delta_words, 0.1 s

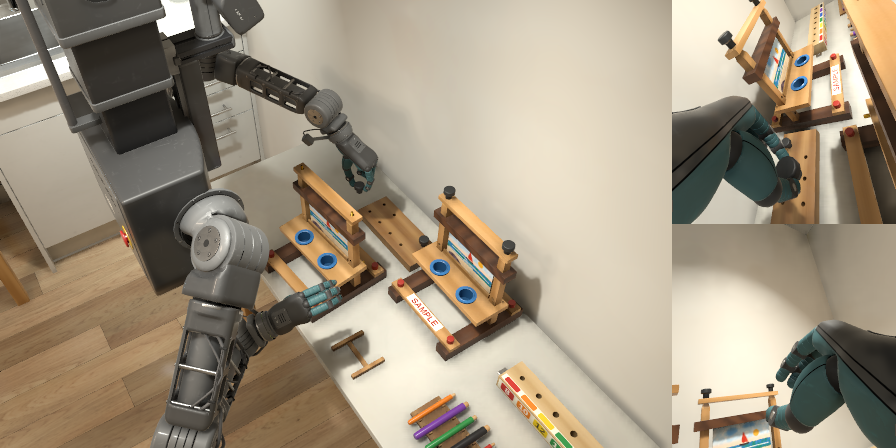R -55 1120 844, 79 16 59, 45 -81 -38, 30, tips 15 24 125, 21 69 125, 4 70 125, -13 70 122. L 22 1150 1195, 0 100 1, -87 0 50, 12, tips 15 -28 124, 16 -65 125, 7 -45 63, -10 -42 56. Base. Camera 1366, -2 73 68, 100 3 0

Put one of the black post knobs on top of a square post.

R tipaway 0 open 1t500499500i500500500m500500500r500500500 L left 39 up 39 near 3 cw 1 close 12t501487496i502512496m500500500r500500500 B500500500
